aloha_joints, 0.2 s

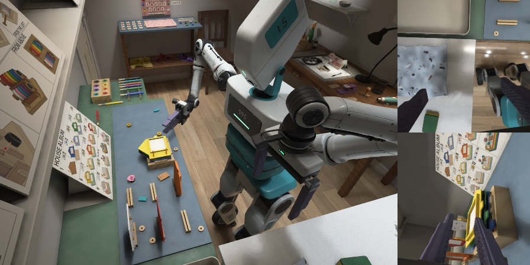R joints 28 103 -101 118 59 64 -97, 333 -351 111, 85 53 -5, -1 -7 -100, 36. L joints 12 135 20 107 -36 102 -153, 287 334 403, 0 0 -100, 0 -100 0, 128. Torso joints 386. Base. Camera 634 570 912, -36 -67 -65, -89 45 3
[0.207, 2.362, 0.350, 1.871, -0.630, 1.776, -2.674, 1.00, 0.494, 1.802, -1.760, 2.065, 1.031, 1.110, -1.695, 0.28, 0.386, 0.000, 0.000, 0.000]

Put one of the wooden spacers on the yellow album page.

[0.205, 2.363, 0.351, 1.869, -0.629, 1.776, -2.674, 1.00, 0.532, 1.830, -1.655, 2.084, 1.017, 0.987, -1.624, 0.28, 0.386, 0.000, 0.000, 0.000]
